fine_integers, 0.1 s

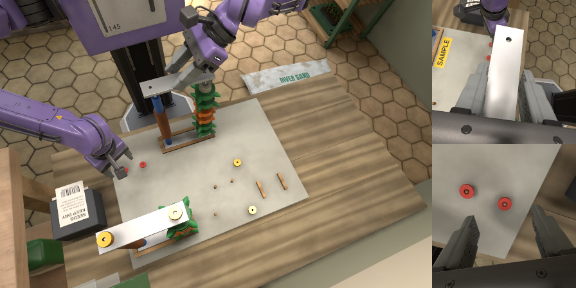R 466 -199 86, 0 0 -100, 45 -90 0, 65. L 438 23 357, -3 -71 -71, -100 5 -1, 39. Base. Camera 785 -66 786, -34 22 -91, 42 91 6
46613,-19935,8629,-30547,-7171,7,6543,43788,2349,35699,17041,-18048,7160,3910,0,0,0

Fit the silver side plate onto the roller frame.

46622,-19951,8624,-30550,-7174,1,6543,43022,2975,35097,16938,-18054,7056,18,-1,1,-1
